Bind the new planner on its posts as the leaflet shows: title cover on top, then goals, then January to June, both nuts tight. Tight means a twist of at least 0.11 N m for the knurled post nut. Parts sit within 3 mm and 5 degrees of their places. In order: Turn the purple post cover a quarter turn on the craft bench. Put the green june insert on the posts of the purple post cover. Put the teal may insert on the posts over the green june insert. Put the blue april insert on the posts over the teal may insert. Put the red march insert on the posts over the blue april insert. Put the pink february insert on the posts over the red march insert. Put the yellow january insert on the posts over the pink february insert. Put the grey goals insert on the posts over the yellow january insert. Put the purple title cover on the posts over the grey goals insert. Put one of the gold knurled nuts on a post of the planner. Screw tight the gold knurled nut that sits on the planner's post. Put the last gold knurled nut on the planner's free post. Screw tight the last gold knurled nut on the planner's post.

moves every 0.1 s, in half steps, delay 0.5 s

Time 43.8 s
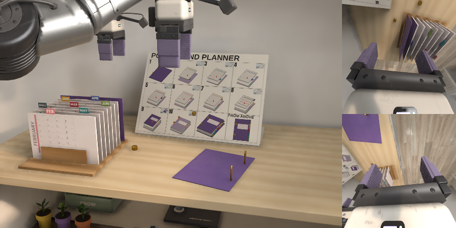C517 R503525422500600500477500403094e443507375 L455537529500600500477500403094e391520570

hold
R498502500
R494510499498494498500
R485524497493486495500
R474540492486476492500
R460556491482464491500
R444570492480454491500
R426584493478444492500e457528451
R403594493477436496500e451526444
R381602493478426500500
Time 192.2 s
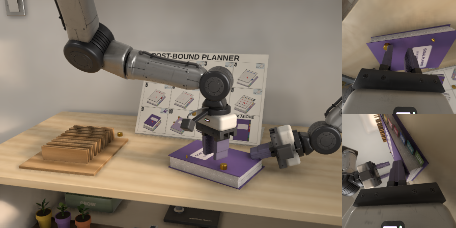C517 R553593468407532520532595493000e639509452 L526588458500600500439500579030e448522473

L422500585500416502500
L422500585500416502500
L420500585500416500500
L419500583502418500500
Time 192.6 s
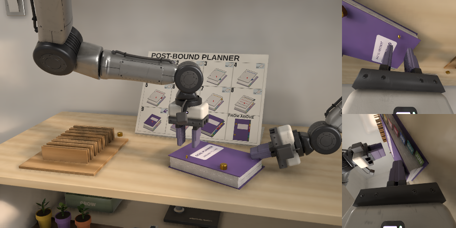C517 R553593468408532520532595493000e639509452 L510588475500600500405500530030e430522469

L419500583502418500500
L421500583500416500500
L421500583500416500500
L422500585500416502500
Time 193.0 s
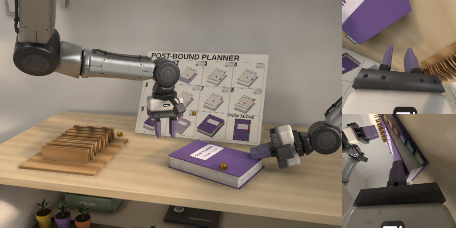C517 R553593468408532520532595493000e639509452 L494588493500600500404500471030e420522464

L423500583500416502500
L432500573502418500500
L442500561502418500500
L457500546500434502500
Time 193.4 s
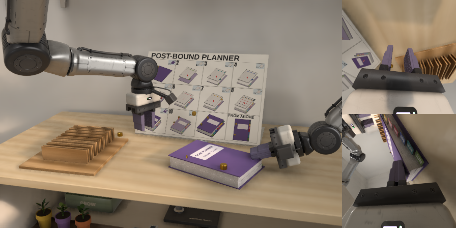C517 R553593468408532520532595493000e639509452 L477588510501600500437500422030e415521462

L475498531500466502500
L487498517
L495500505
hold
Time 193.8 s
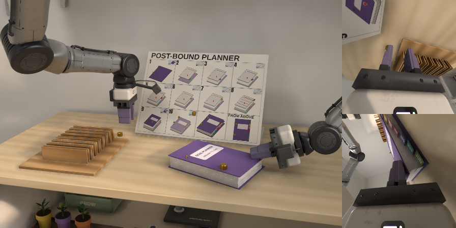C517 R553593468408532520532595493000e639509452 L462588527500600500492500400030e415520463

L500502498500500500500
hold
hold
hold
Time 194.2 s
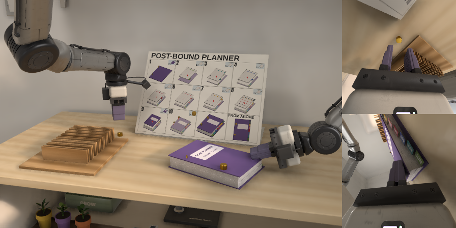C517 R553593468408532520532595493000e639509452 L456588534500600500522500403030e417520465

L504510499
L508522499
L510540498
L508552501
L504554499
L502546500
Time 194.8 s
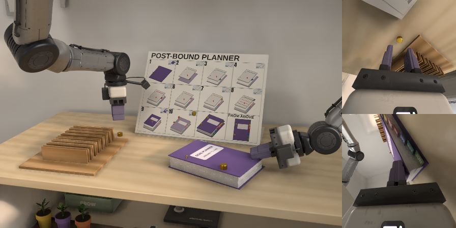C517 R553593468408532520532595493000e639509452 L455588534500600500522500402030e418520465

L500534498
L500522500
hold
L500502500
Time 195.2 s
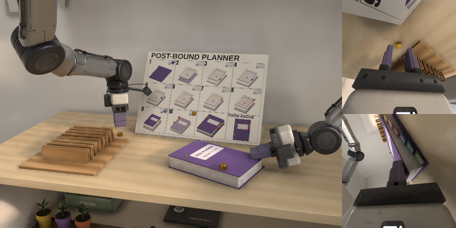C517 R553593468408532520532595493000e639509452 L457595534500600500522500402030e422521466

hold
hold
L500500500500500500470
hold
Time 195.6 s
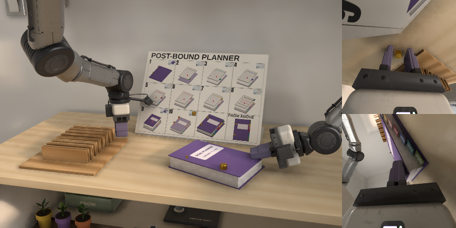C517 R553593468407532520532595493000e639509452 L457603534500600500522500402030e427523467

hold
hold
hold
hold
hold
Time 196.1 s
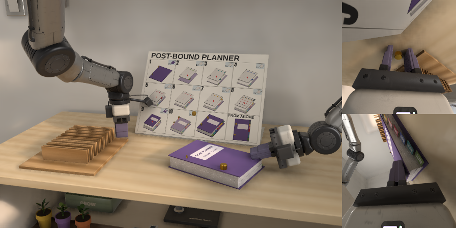C517 R553593468407532520532595493000e639509452 L457603534500600500522500402030e427523467

hold
L500486498
L500466498500494500500
L500436500500468500500
L503418493500436500500
L523428470500420500500
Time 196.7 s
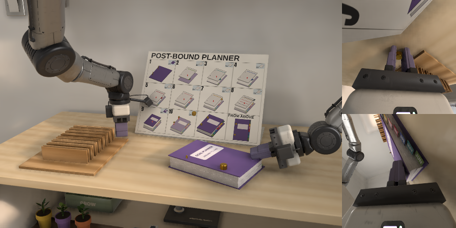C517 R553593468407532520532595493000e639509452 L457603535500600500522500402016e427523467

L543454442500416500500
L561482420498414500500
L566496413498414500500
L569502411500414500500
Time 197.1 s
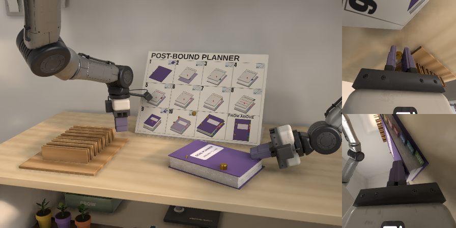C517 R553593468407532520532595493000e639509452 L458596534500600500530500405016e423522465

L570502413500416500500e542546426
L570502413500416500500
L568504413500416500500
L568504411500414500500
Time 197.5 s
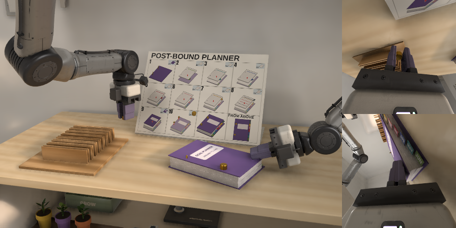C517 R553593468408532520532595493000e639509452 L465585525500600500578500437016e421528456

L566502411500414500500
L568502413500416500500
L568502415500416500500
L566502415500416500500
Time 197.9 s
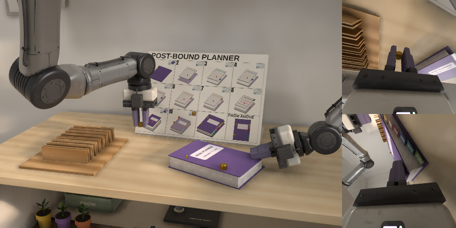C517 R553593468408532520532595493000e639509452 L479585507500600500600500492016e430537441

L561502420500416500500e581498408
L551500432500416500500e577490417
L542500448500422500500e571484429
L526500465500450500500
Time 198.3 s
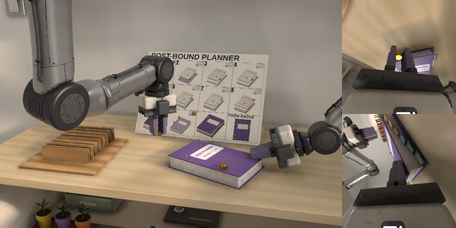C517 R553593468408532520532595493000e639509452 L492586489500600500587500550016e445544422

L515502481500480500500
L505500493
L503500495
L501500496
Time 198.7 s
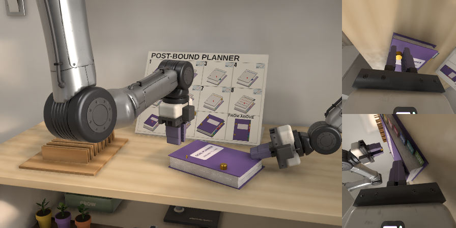C517 R553593468408532520531595493000e639509452 L504586473500600500543500590016e461544403

hold
hold
hold
hold
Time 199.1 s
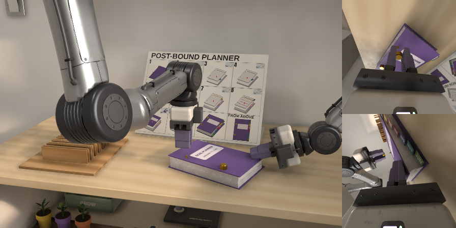C517 R553593468408532520531595493000e639509452 L508586468500600500522500598016e468542396

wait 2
L500512500
L502524500
L500528500
L500522500
L500516500
L500512500
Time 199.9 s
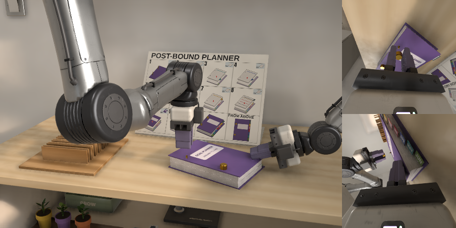C517 R553593468408532520532595493000e639509452 L509586467500600500522500598017e468542396

L500510500
L500508500
L500504500
hold
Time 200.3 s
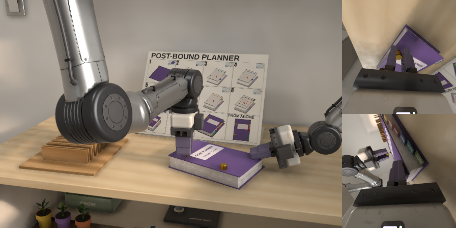C517 R553593468408532520532595493000e639509452 L509591467500600500522500598016e468542396

hold
L500502502500546500500e466510524
L503500506500592500500
L503500506500616500500
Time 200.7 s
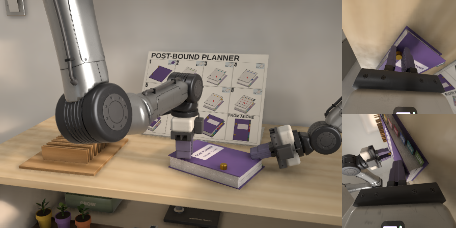C517 R553593468408532520532595493000e639509452 L509593467500600500522500598016e468542397

L505500505500618500500e427508568
L505500505500618500500
L507500503500618500500
L507500503500618500500
L506498501500612500500e450490574
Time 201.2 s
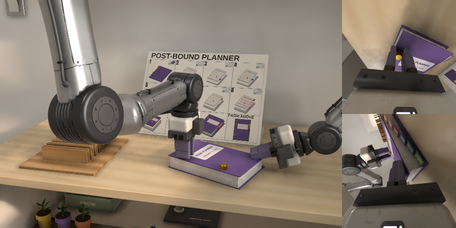C517 R553593468408532520532595493000e639509452 L509593468500600500550500587017e462544401

L504498501500574500500
hold
L500498500500506500500
hold
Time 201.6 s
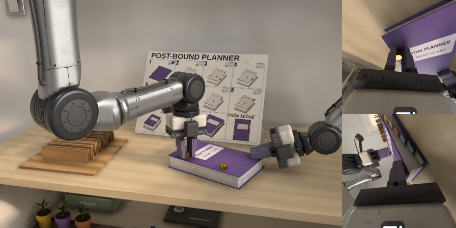C517 R553593468408532520532595493000e639509452 L510593468500600500597500522017e448545414

L500498500500502500515
L500498500500500500504
hold
hold
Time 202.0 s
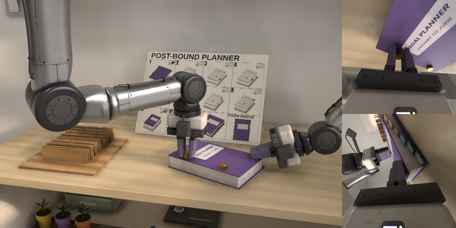C517 R553593468408532520532595493000e639509452 L511593468500600500595500470017e442543424

hold
hold
hold
hold
L503502506500498500500
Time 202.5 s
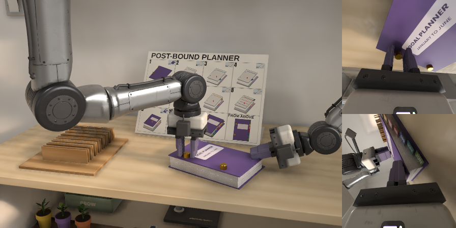C517 R553593468408532520532595493000e639509452 L511593468500600500595500470029e442543424

L504502513500496500500
L500500514500494500500
L495500507500492500500
L492500489500492500500
L491500471500494500500
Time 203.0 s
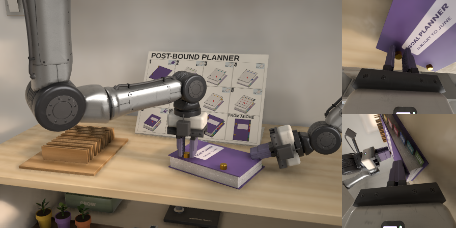C517 R553593468408532520532595493000e639509452 L511593468500600500595500470021e442543424

L489500459500494500500
L491502461500494500500
L499502474500494500500
L506500491500494500500
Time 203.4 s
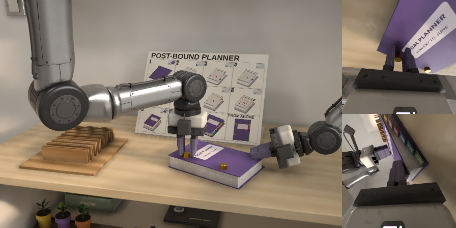C517 R553593468408532520532595493000e639509452 L511593471500600500597500474021e443543425

L510500512500492500500
L509500529500492500500
L511500539500494500500
L509498539500494500500
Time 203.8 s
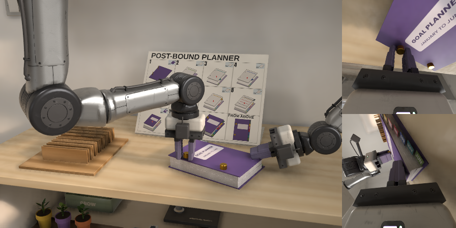C517 R553593468408532520532595493000e639509452 L509593464500600500598500479021e441544419

L501498528500494500500
L494500511502494498500
L492500487502494498500
L492500469500492500500
